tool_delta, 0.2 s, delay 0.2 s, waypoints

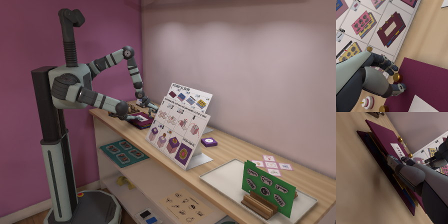R -260 689 1603, 13 98 14, 64 -19 74, 42, tips 58 73 72, 29 123 77, 5 132 80, -19 125 78. L -99 642 1667, 0 100 0, -98 0 -21, 29, tips 13 -18 105, 20 -60 106, 5 -60 105, -8 -34 56. Base. Camera 690, 0 34 94, 100 0 0

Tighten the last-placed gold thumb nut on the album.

R498498503503500500484t497501500i500499502m501493509r500499501 L500499500500500423499t500500500i500500500m500499500r501500500 B500500500
